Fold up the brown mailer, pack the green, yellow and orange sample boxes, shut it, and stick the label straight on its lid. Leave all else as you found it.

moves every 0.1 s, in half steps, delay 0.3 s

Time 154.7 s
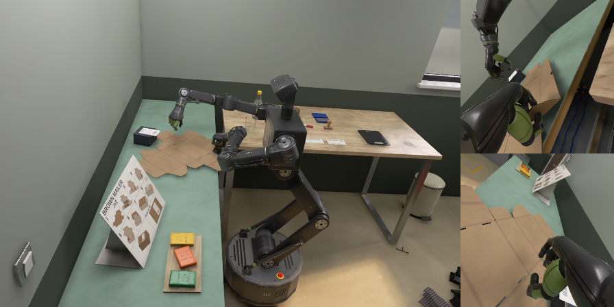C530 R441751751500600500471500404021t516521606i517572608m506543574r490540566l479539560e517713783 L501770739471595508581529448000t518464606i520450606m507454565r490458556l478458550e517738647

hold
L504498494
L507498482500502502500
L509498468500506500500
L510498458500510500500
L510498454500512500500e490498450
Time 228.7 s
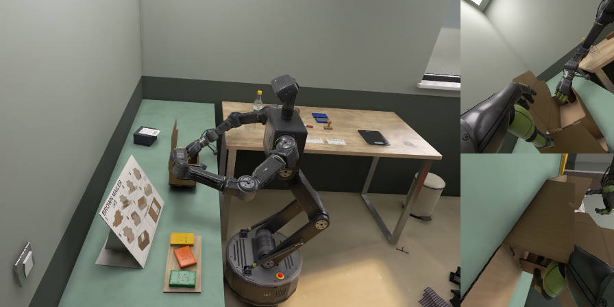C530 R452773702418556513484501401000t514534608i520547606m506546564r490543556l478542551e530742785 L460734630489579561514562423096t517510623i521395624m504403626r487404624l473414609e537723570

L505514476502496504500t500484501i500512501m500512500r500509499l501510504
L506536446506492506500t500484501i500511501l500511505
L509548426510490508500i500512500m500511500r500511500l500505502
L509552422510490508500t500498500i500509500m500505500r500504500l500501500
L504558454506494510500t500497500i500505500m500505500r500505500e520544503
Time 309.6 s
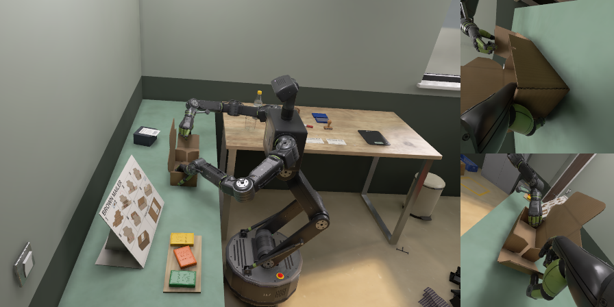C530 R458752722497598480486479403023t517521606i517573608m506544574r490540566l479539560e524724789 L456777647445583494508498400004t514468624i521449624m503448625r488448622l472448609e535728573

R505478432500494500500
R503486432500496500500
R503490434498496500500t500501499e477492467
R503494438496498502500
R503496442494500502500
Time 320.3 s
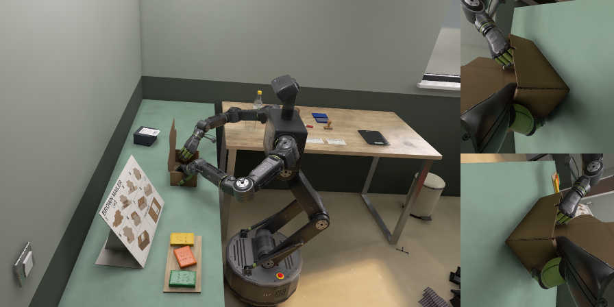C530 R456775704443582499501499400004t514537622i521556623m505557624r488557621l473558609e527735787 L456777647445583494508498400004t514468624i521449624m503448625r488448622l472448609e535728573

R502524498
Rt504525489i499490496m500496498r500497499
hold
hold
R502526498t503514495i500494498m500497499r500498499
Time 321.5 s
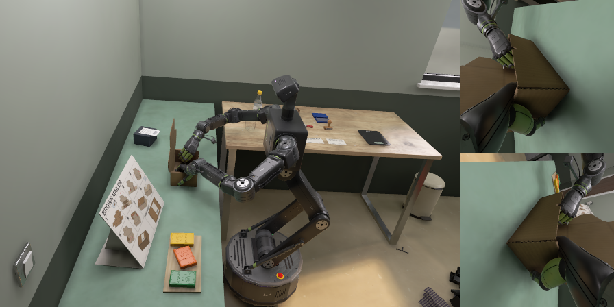C530 R456776703445583498501499400010t512533623i521557623m504558624r487558621l473560609e527735786 L456777647445583494508498400004t514468624i521449624m503448625r488448622l472448609e535728573

Rt502506498
Rt503506498
Rt503507498
Rt503508498
hold
Rt503509498
R500526504t504501499i501507501m500508501r500509500l500508500 L502516500t502483495i500505498m501503498r500503499
R500514504t505494500i501514502m500513501r500513500l500510500 L504508498504504504500t501494499i500502500m500501500r500501500
R500500506t505491500i500514502m500512501r500512500 L508498494506508504500t500501500i500499500m500499500r500499500l500499500
R500494506t503490501i500510501m500507501r500507500l500509500 L508494494506506504500t500503500i500497500m499497500r500496500l500498500e511494488
R500492504t499493501 L506490494504504504500t500504499i500493500m500494500r500494500l500495500
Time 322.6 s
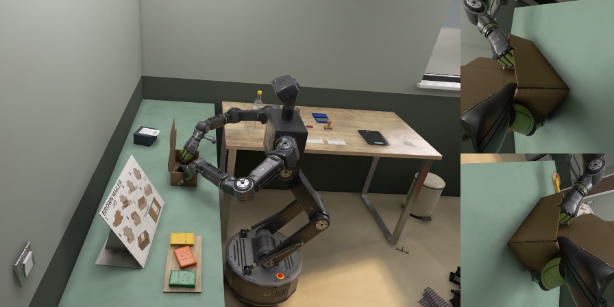C530 R456777703446584499501499400013t513532623i521559624m504562624r487563621l472564610e526735786 L457777647445583494508498400005t514469625i521449624m504448625r487448622l472448609e535728573

R502486504t498496501m500501500 L504484496t501513499i500480501m500483501r500480500l499481500
R504476502i500501500m500501500 L504476498t501510500i500484501m501485500r500483500
R506452502 L506454500t501505500i500487501m501488500r500488499l500487500
R510430502498500498500 L512432501502500500500i500495500m500493500r500495499l501491500
R520414505493496486500 L518416497507504488500t500498500m500496500l501495500
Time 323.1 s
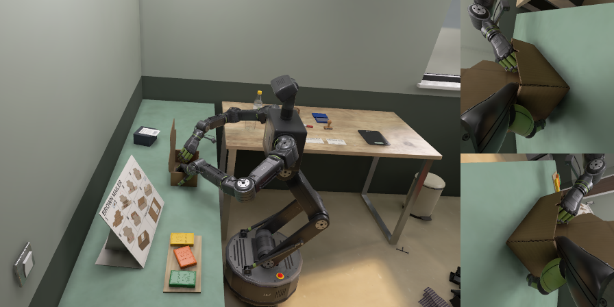C530 R456775704445583499501500400035t516522624i521572625m504572625r487573621l472575610e527735787 L457775646445583498504501400018t514475624i521441625m503442625r487441622l472442609e536727571

R526408511487494475500e493456512 L526410495513506477500
R515424525483500479500 L530420491515500475500t500499500i500499500
R500448540481510487500 L531436489515492477500
R488474551480522495500 L533456487513482481500
R479488561480530501500 L537470484511474482500
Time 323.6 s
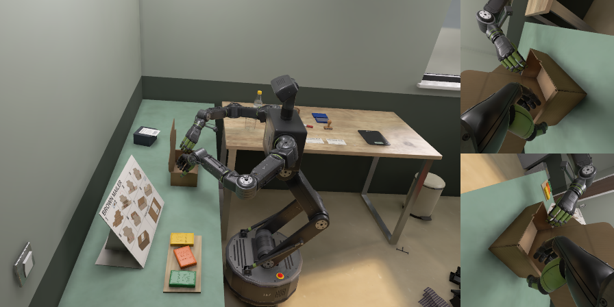C530 R460754705454588492503492400036t516521624i521572625m504572625r487573621l472575610e526725791 L462755646453588505502507400036t515480624i521428625m504428625r487427621l472425609e537718568

R477494565482532503500 L537476482511470484500e533482473
R475496565482532505500 L537476482511468486500e533480475
R475496565482532505500 L537476482511468484500e533482477
R475498565482532505500 L537478482509470484500
R473496565482532507500 L535476482509470486500
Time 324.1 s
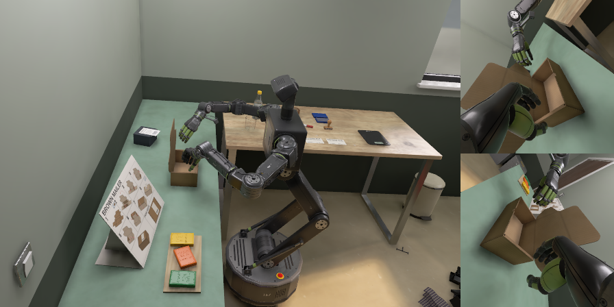C530 R455749721453587487480475405036t516521624i521572625m504572625r487573621l472575610e537725800 L471745642467594508525517405036t515479624i521428625m504428625r487427621l472425609e545713562

R475498563482532505500 L537476482509468484500
R475496565482534505500 L537476482511468484500
R475494565482534505500 L537476482511470486500
R475496563484532505500 L537476480509470484500
R473496563482532505500 L533478481509472484500
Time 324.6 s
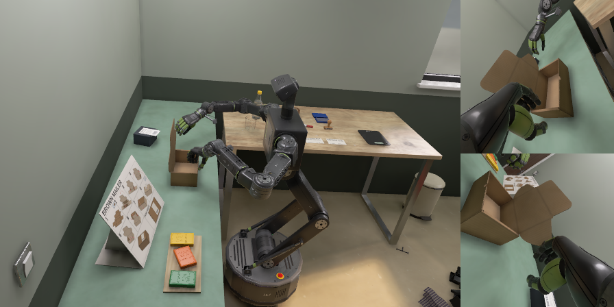C530 R448749736446583487457459419036t516521624i521572625m504572625r487573621l472575610e545725805 L480740637477597508552519416036t515479624i521428625m504427625r487427621l472425609e552710557

R465502561482532505500 L521486489506482492500
R455510558482534505500
R448516552482534505500
R442520551482532505500
R440520551484532507500
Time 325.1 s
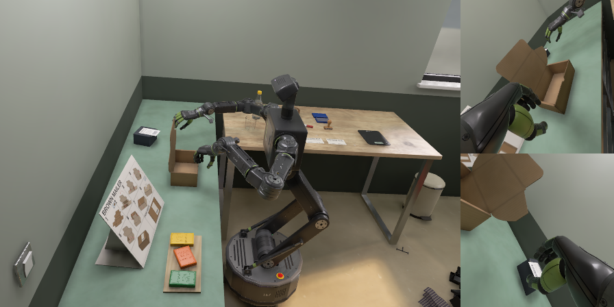C530 R439749755438578492436444447036t516521624i521572625m504572625r487573621l472575610e550729807 L489735633486598512573518434036t515479624i521428625m504427625r487427621l472425609e560708554

R442520553484534507500
R442520551482534505500
R442520551482534505500
R440522551482534505500
R444522548484532505500
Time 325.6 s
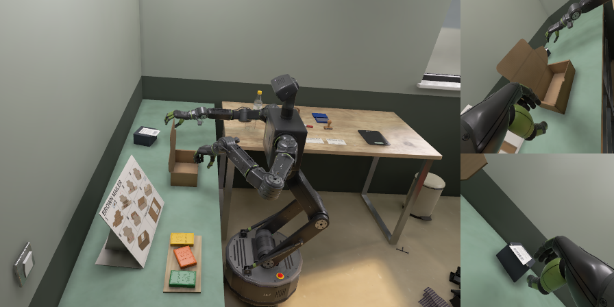C530 R422754770433574499428434479036t515521624i521572625m504572625r487573621l472575610e543744795 L489735633487598512573518434036t515479624i521428625m504427625r487427621l472425609e560708554

R467512527490520504500
R490502506
hold
hold
hold
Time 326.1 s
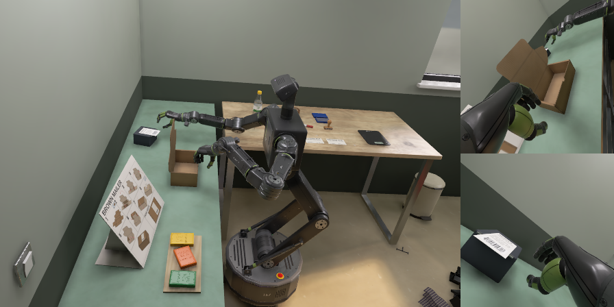C530 R409759782431572505428431506036t515521624i521572625m504572625r487573621l472575610e535751782 L489735633487598512573518434036t515479624i521428625m504427625r487427621l472425609e560708554

hold
L502498498
hold
hold
hold
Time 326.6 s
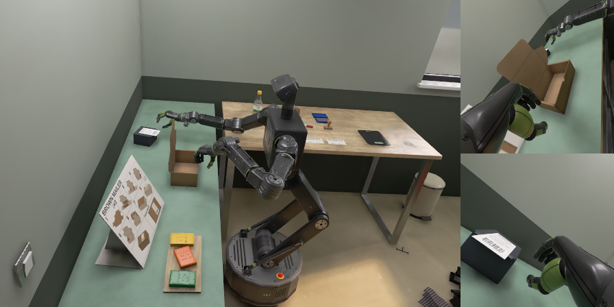C530 R409759781431572505429430506036t515521624i521572625m504572625r487573621l472575610e535751782 L489735633486598512573518434036t515479624i521428625m504427625r487427621l472425609e560708554

hold
R482512505500502500500
R460526510
R452532510500502498500
R452530510
R454530498500502500500
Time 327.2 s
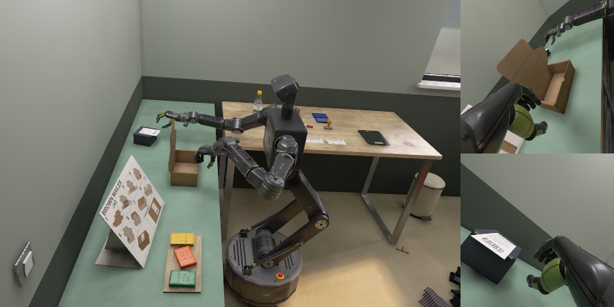C530 R406761782431572506428430506036t515521624i521572625m504572625r487573621l472575610e531749779 L489735633486598512573518434036t515479624i521428625m504427625r487427621l472425609e561708554

R458528488
R473516481
R489500483e481492473
R499498480
R501500480
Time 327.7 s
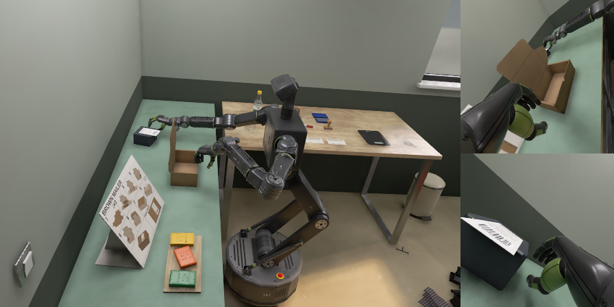C530 R393770782431572507428431507036t515521624i521572625m504572625r487573621l472575610e517737769 L489735633486598512573518434036t515479624i521428625m504427625r487427621l472425609e561708554

R499496480
R499498480
R497498474
R497498470
R497498466502498500500i502501501
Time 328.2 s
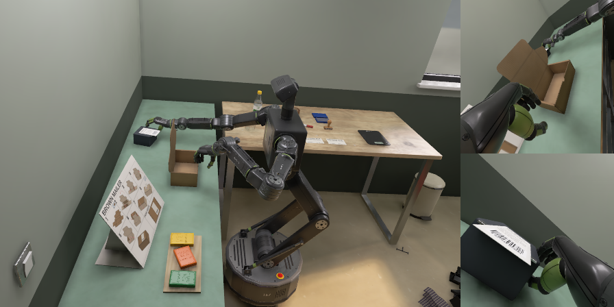C530 R392770778431572507428431508036t515521624i520572625m504572625r487573621l472575610e516740765 L489734633486598512573518434036t515479624i521428625m504427625r487427621l472425609e560708554

R496498462i502501501
R496498462i504500501
R496498462
R497498466i505498500
R499496468i506497500
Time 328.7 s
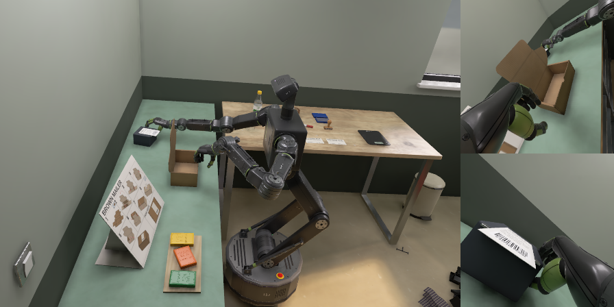C530 R391770775431572508428431509037t515521624i518574625m504572625r487573621l472575610e516741762 L489734634486598511573518434036t515479624i521428625m504427625r487427621l472425609e560708554

hold
Ri506496500
Ri505496499
R507494484i505495499
R514490499
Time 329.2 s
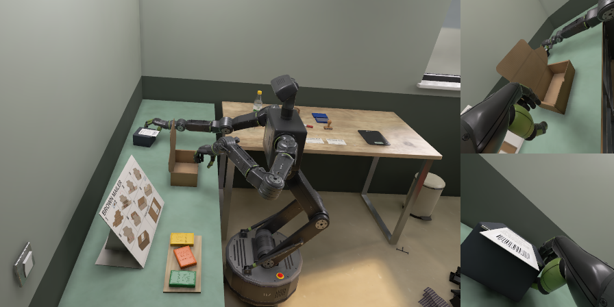C530 R390770773431572508428431510038t515521624i519575626m504572625r487573621l472575610e515742760 L489735633486598511573518434036t515479624i521428625m504427625r487427621l472425609e561708554

R530472511i504495500
R547450520 L504498498500500500500
R565438519i500498500
R578440508i498502500e564544553
R584444500500500500500i497503500e564538547
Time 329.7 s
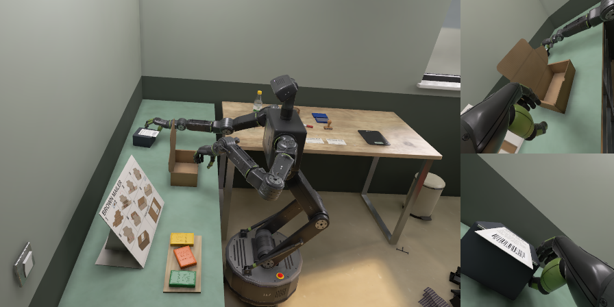C530 R394767774431572507428431508035t515521624i525570625m504572625r487573621l472575610e521748767 L489735632487598512573518434036t515479624i521428625m504427625r487427621l472425609e561708554

R584444496i497503500
R582444496500498500500
R580446498500496498500
R574458501502488492500
R570474505507476486500
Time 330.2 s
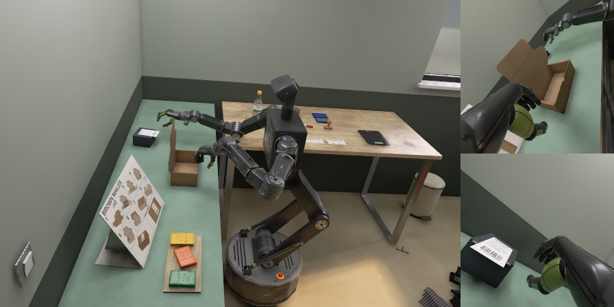C530 R415751776431572507428431507036t515521624i522572625m504572625r487573621l472575610e539758780 L489735632487598512573518434036t515479624i521428625m504427625r487427621l472425609e561708554

R568484507507468484500
R568486509507468482500
R568484509507468482500
R566484507507468482500
R566484507507468482500
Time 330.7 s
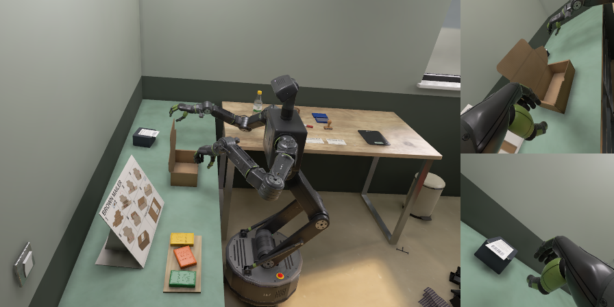C530 R435743776437578499422438490036t515521624i521572625m504572625r487573621l472575610e553746800 L489735633487598512573518434036t515479624i521428625m504427625r487427621l472425609e560708554

R566482509507468482500
R566482509507468484500
R566482509507468484500
R566482509507470482500
R566482507507470482500
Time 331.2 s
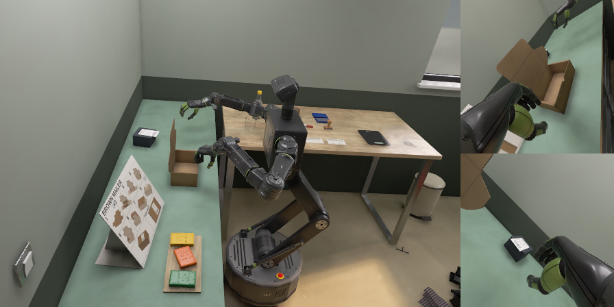C530 R453739778453587489420452463036t515521624i521572625m504572625r487573621l472575610e566727813 L489735633487598512573518434036t515479624i521428625m504427625r487427621l472425609e560708554

R566482507507468484500
R566482507507468484500
R566482507507470482500
R566482507507470482500
R568482507507468482500
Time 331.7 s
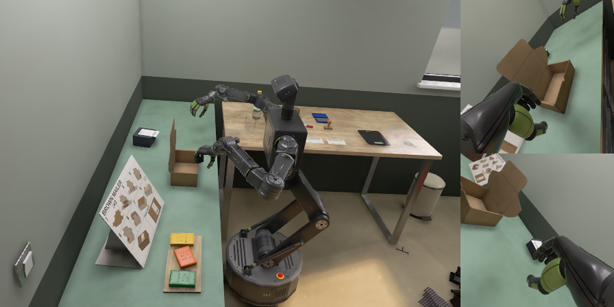C530 R471736779470594485429467437036t515521624i521572625m504572625r487573621l472575610e573716816 L489735633487598512573518434036t515479624i521428625m504427625r487427621l472425609e560708554

R566484507507468482500
R546488506505478488500
R522492503
hold
hold
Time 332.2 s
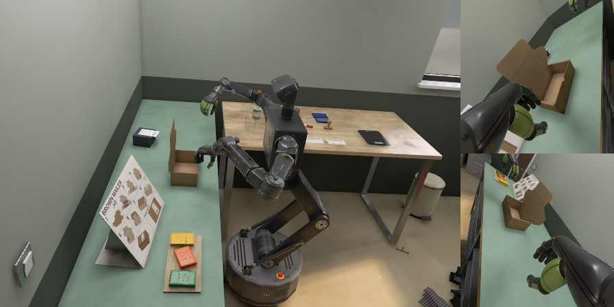C530 R489732780489598486446482418036t515521624i521572625m504572625r487573621l472575610e574715816 L489735633487598512573518434036t515479624i521428625m504427625r487427621l472425609e560708554

hold
B500505500
B500516501
B499531503
B499543504
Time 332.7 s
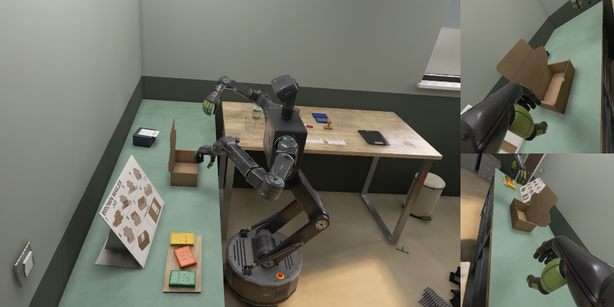C530 R490732781490598485447482417036t515521624i521572625m504572625r487573621l472575610e574716816 L489735633487598511573518434036t515479624i521428625m504427625r487427621l472425609e560708553

R503492486 B499552504
R502494494502500500500 B499556504
B499556504
B499550504
B500541503
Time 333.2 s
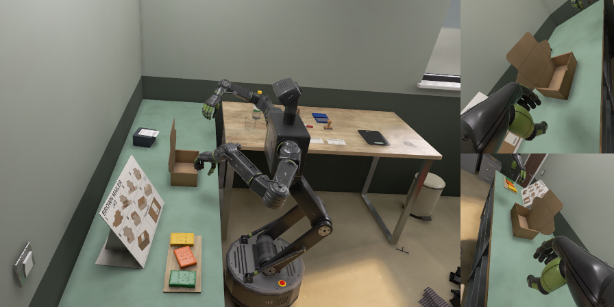C530 R491732758491598485448483416036t515521624i521572625m504572625r487573621l472575610e573715792 L491735610486598511574518435036t515479624i521428625m504427625r487427621l472425609e564708529

B500529502
B500515501
hold
hold
hold
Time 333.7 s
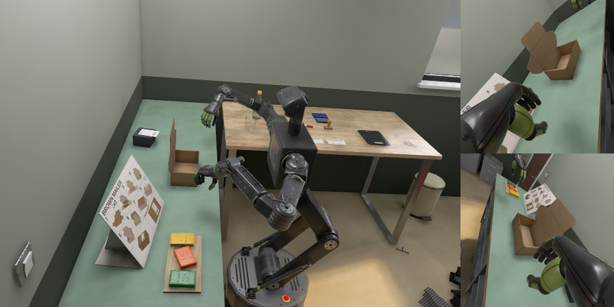C530 R491731734491599486449483415036t515521624i521572625m504573625r487573621l472575610e573716772 L493735586486598512574518436036t515479624i521428625m504427625r487427621l472425609e566708510

hold
hold
hold
hold
hold
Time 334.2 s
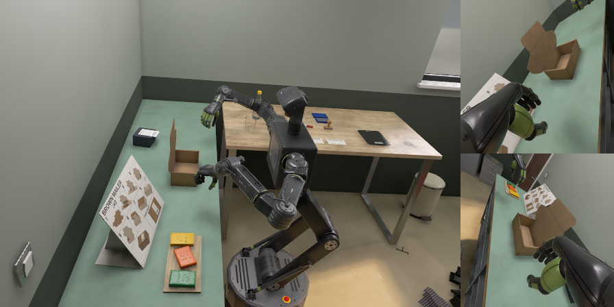C530 R491732736491598485449483416036t515521624i521572625m504572625r487573621l472575610e573715773 L493735587486598511574518435036t515479624i521428625m504427625r487427621l472425609e566708510

hold
Lt500502500i500496500m500499500
Lt500517501i500480498m500488500r500495500l500499500
Lt498536497i500463494m500468497r500479499l499488499
Lt499546489i500456487m500457491r500459493l497469491
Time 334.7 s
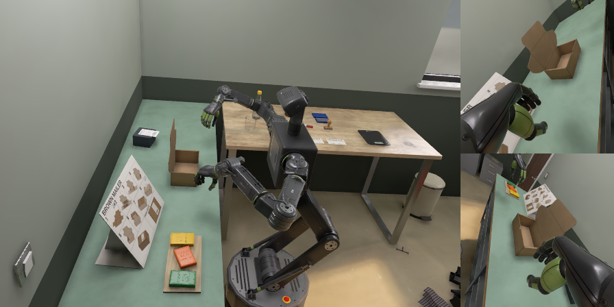C530 R491732735491599485449483416036t515521624i521572625m504572625r487573621l472575610e573715773 L493735587486598511574518436036t515479624i521428625m504427625r487427621l472425609e566708510

Lt500541482i500462484m500456484r500450485l495458481
Lt500525485i500478488r500466486l497465478
Lt501512489i500489492m500486491r500483490l501482486
Lt501508493m500494496r500493494l502492491
Lt501502497i500500501m500499500r500498499l501497497
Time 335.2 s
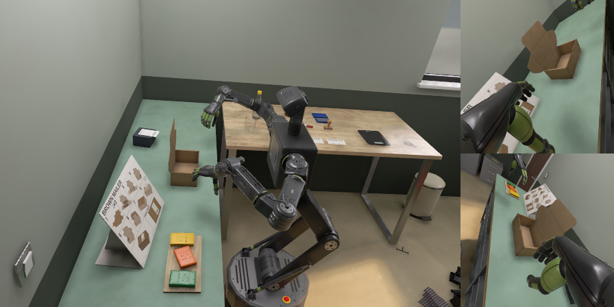C530 R491732735491599485449483416036t515521624i521572625m504572625r487573621l472575610e573715773 L493735587486598511574518436096t514527614i521377612m504379615r487381613l469389598e566708510

L498502472500494500500t501492508i500511509m500511509r500510509l502510509
L491508431500486498500t501488510r500511509l501505506
L488514405500480498500t500489509i500513509m500512509r500512509l502509508
L487514399500478498500t500491505i500505503m500505503l501503503
L487514399500478498500t500496503m500501501
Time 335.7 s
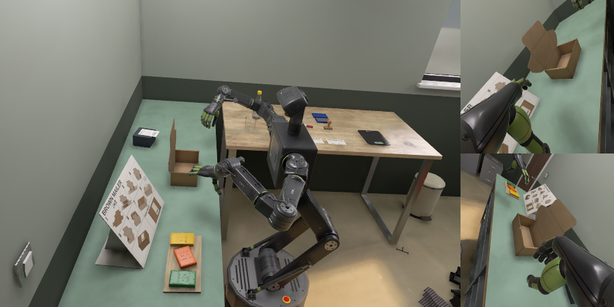C530 R491732735491599485449483416036t515521624i521572625m504572625r487573621l472575610e573715773 L492735583486598511576517438096t515532610i521376612m504376614r487376610l471382591e570708509

L487512401498478498500t500502499m500501500l500501501
L485514401498478498500t500506496i500501501m500501501
L485514403498478498500t500501499
L485514401500478498500t500496502i500498499m500499500
L487512401500478500500t500492503i500502500m500501500
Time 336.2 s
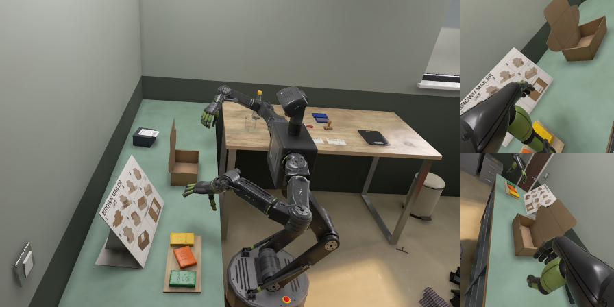C530 R491732735491599485449483416036t515521624i521572625m504572625r487573621l472575610e573715773 L488740556487599507588515455096t515523617i521384617m504384619r487385616l472387596e583708506

L487514401498478500500t500499501i500501501
L485514401498480498500t500499500i500499500m500501500
L485512403498480498500t500494502i500502501m500502501
L485514403498478498500t500499500i500501501m500500501
L485514403498478498500t500497501i500503501m501500500
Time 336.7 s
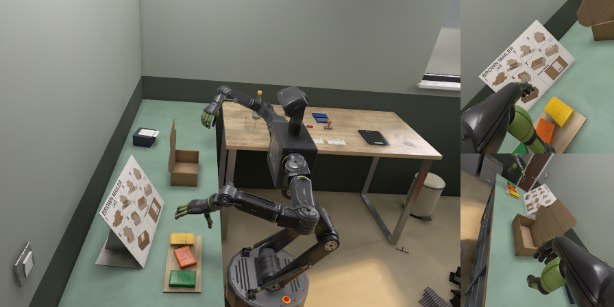C530 R491732735491599485449483416036t515521624i521572625m504572625r487573621l472575610e573715773 L484744528487599504595514473096t515521618i521385618m504385620r487385616l472387596e586707506

L485514403498478498500t500494502i500504502m500501500
L487514403498478500500t500503499i500499500m500499500
L487514403498478500500m500499500e474502500
L489534427498484498500e476500502
L494566466498492500500e488510503
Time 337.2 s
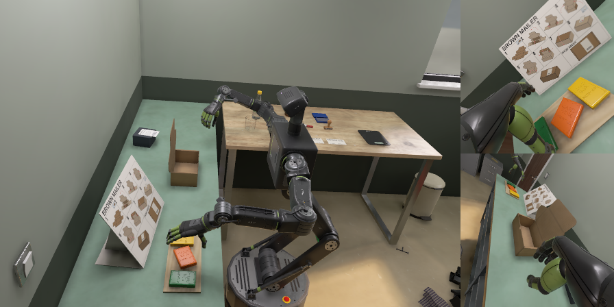C530 R491732735491599485449483416036t515521624i521572625m504572625r487573621l472575610e573715773 L480748501489599501599511493096t515515620i521388620m504386620r487385616l472387596e583709506

L500566494
L504532500
hold
L502496502
hold
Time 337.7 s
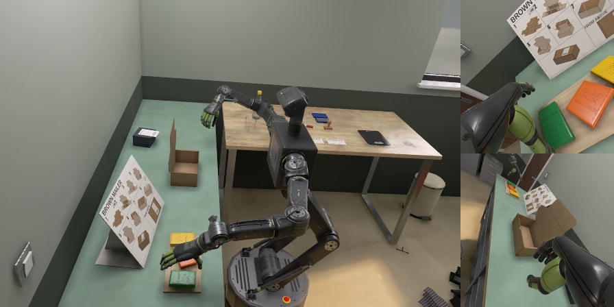C530 R491732735491599485449483416036t515521624i521572625m504572625r487573621l472575610e573715773 L478761489490599500599510503096t515521618i521385619m504385620r487385616l472387596e579711507

L502516496500506500500
L505548488500514500500
L505564488502514500500
L502558496
L502542500
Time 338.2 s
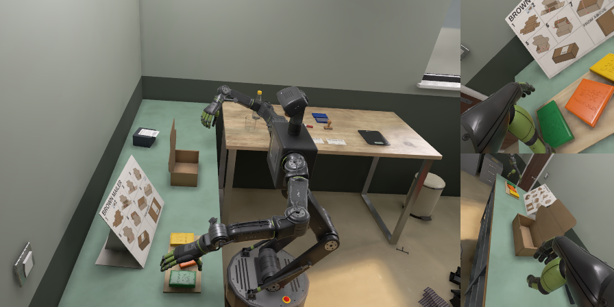C530 R491732735491599485449483416036t515521624i521572625m504572625r487573621l472575610e573715773 L478764488490599500599510499096t515521618i521385619m504385620r487385616l472387596e578712507

L502526502
L502512500
hold
hold
hold
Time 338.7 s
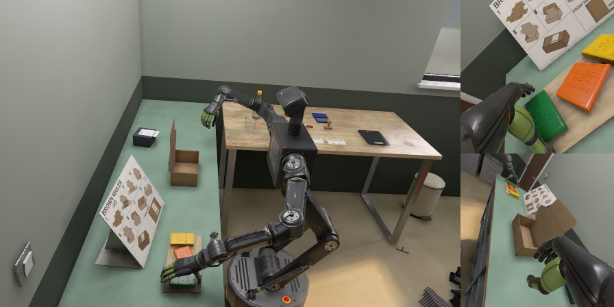C530 R491732735491599485449483416036t515521624i521572625m504572625r487573621l472575610e573715773 L478776487490599501599510495096t515521618i521385619m504385620r487385616l472387596e576716508

Lt500495503i500507504m500505503r500504503l500505503
hold
Li500507504m500505503r500505503l500505504
Lt500494503i500507503m500505503r500506503l500505504
Lt500493503i500506502m500505502r500506502
Li500506502m500505502r500505502l500505503
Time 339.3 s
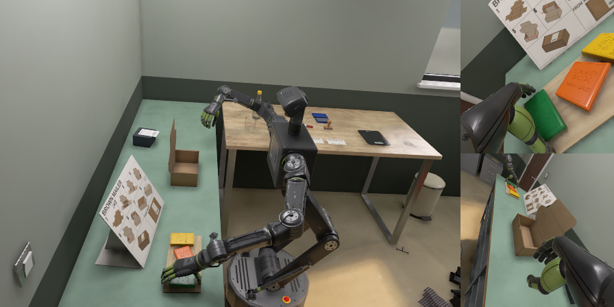C530 R491732735491599485449483416036t515521624i521572625m504572625r487573621l472575610e573715773 L478776487490600501599510495096t515520619i521391623m504389623r487388619l472392599e576716508

Lt500493503m500505501r500504501l500504502
Lt500493503i500506500m500504500r500506500
Lt500491503m500505500l499500500
Lt500491503m500505500r500504500l500498499
Lt500495502i500498500m500505500r500505500
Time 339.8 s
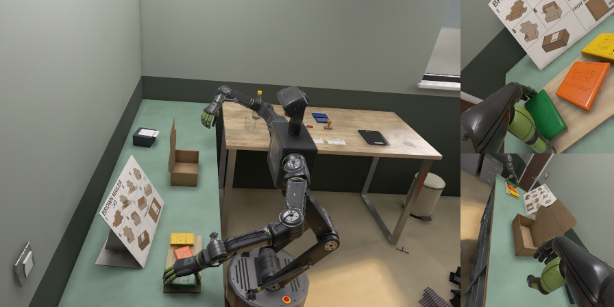C530 R491732735491599485449483416036t515521624i521572625m504572625r487573621l472575610e573715773 L479776487490600501599510495096t515518621i521398625m504396625r487395622l472399604e576715508

Lm500505500r500505500
Lm500505500r500505500l500497498
Lt500494502i500501500m499500500r500504500
Lt500487504i500505501m500501500r500501500
Lt500480505i500508501m500502500r500502500l500498499
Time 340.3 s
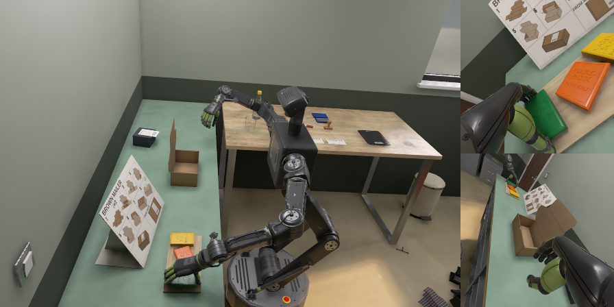C530 R491732735491599485449483416036t515521624i521572625m504572625r487573621l472575610e573715773 L479776487490600501599510495096t515518621i521399625m504402625r487404621l472397603e576715508

Lt500476506i500510502m500505500
Lr500503500
Lm500505500l500502501
Ll500503502
Lr500504501l500502501
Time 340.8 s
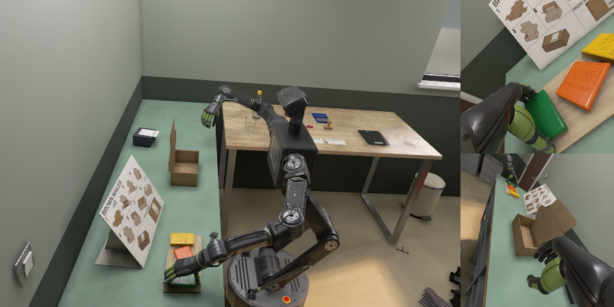C530 R491732735491599485449483416036t515521624i521572625m504572625r487573621l472575610e573715773 L479776487491600501599509495096t515515622i521402626m504403625r487404621l472393601e576715508

L500502502l500499500
L500492502t499479505l500501501
L498472500r501503500l500501501
L500434500m500506500l500501500
L502406504
L503410522498504502500
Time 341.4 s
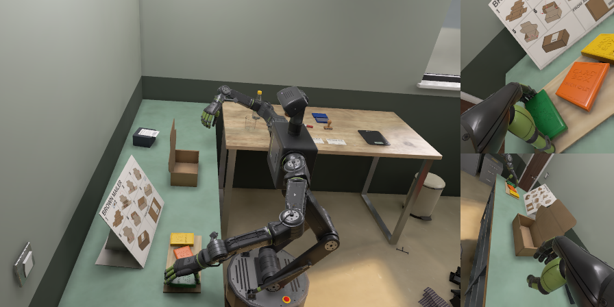C530 R491732735491599485449483416036t515521624i521572625m504572625r487573621l472575610e573715773 L479775487491600501599509495096t515514622i521401626m504403625r487404622l472395602e576715508

L501430544500508500500t499482504i500511501l500496498
L499462574500514500500
L497484596500518500500
L499492604500518500500i500510502l500502501
L499492606500520500500
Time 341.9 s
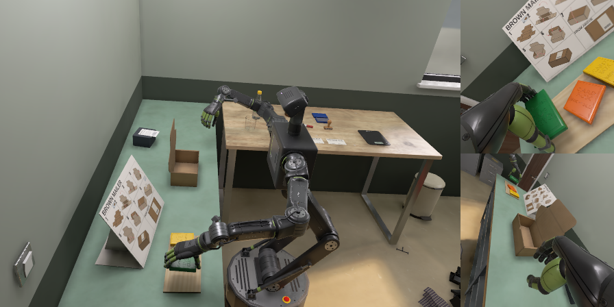C530 R491732735491599486449483416036t515521624i521572625m504572625r487573621l472575610e573715773 L478755494490599501599510491096t515514622i521401625m504403625r488404621l472394601e580710507

L499494604502520500500e492496499
L497494606502520500500r500504501l499499499e482498503
L497492604500520500500e480500503
L499494604500520500500
L497492604502518500500
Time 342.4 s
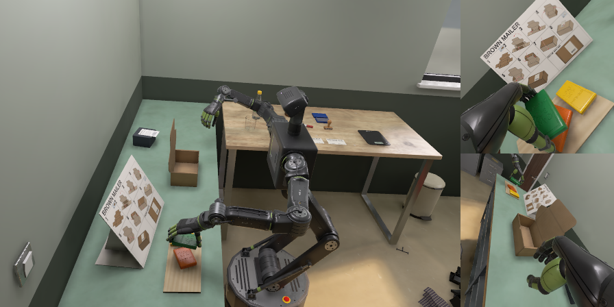C530 R491732735491599486449483416036t515521624i521572625m504572625r487573621l472575610e573715773 L477754522490599503596511473096t515514622i521401625m504403625r488404621l472395602e579710507

L497492606500518500500
L499494606500520500500
L499492604502520500500
L497492604502520500500
L497492604500520500500
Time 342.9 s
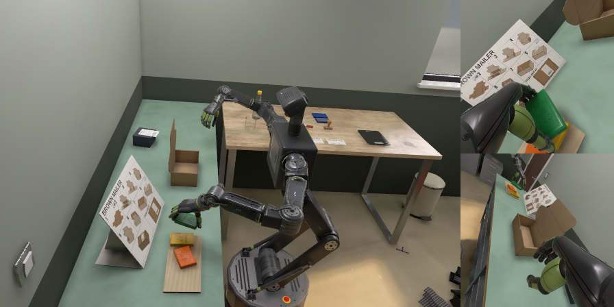C530 R491732735491599485449483416036t515521624i521572625m504572625r487573621l472575610e573715773 L476753548490599504590510458096t515514623i521401625m504403625r487404622l472394601e572711508

L499492604500518500500e444502524
L499492604500518500500e440502530
L497492602500520502500e438500534
L499494602502520500500t499484504r501503500l500499500
L499492602502520500500
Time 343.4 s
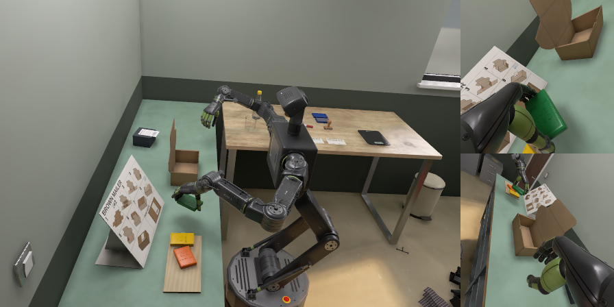C530 R491732735491599485449483416036t515521624i521572625m504572625r487573621l472575610e573715772 L475751580492599506580510441096t515514623i521401625m504403625r487404622l472394601e554713515

L497492604500520500500
L497492604500518502500l501502501
L499492602500518502500
L499494602500520500500
L497494602502520500500e445496570
